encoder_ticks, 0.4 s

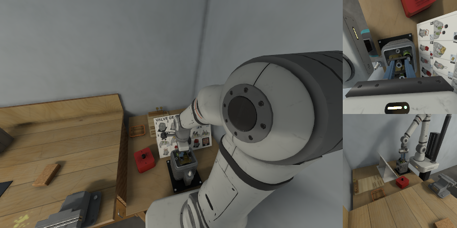R joints -2 -3 145 0 38 -85, 337 9 225, 0 0 -100, 100 -6 0, 26. Torso joints 523. Base. Camera 7 131 785, 75 -16 -64, -21 -98 0
2027,2014,3693,2049,2485,1084,26,523,0,0,2048

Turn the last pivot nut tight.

2028,2016,3690,2053,2487,585,27,523,0,0,2048
